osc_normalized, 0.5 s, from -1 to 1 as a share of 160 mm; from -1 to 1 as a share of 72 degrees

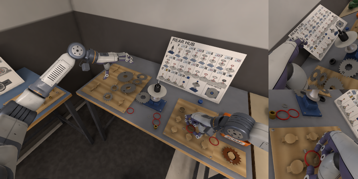R 476 -187 20, -9 14 -99, 85 52 0, 23, tips 17 21 107, 17 72 108, 6 45 63, -10 42 56, -22 42 52. L 626 213 197, 22 -35 -91, -49 77 -41, 96, tips 15 36 106, 21 -130 107, 4 -130 108, -13 -131 104, -30 -124 85. Base. Head 13 45. Camera 129 18 596, 68 16 -71, 23 -97 0

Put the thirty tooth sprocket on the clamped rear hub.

[0.362, -0.241, 0.225, 0.007, 0.012, 0.003, 0.85, 0.000, 0.000, 0.000, 0.000, 0.000, 0.000, 0.000, 0.000, 0.000, 0.002, 0.010, -0.004, -0.002, 0.000, -0.006, 0.000, 0.000, 0.000, 0.000, 0.000, 0.000, -1.00, 0.000, 0.000, 0.000, 0.000, 0.000, 0.000, 0.000, 0.000, 0.000, 0.000, 0.000, 0.000, 0.000, 0.000, 0.000, 0.000, 0.000, 0.000, 0.000, 0.000]
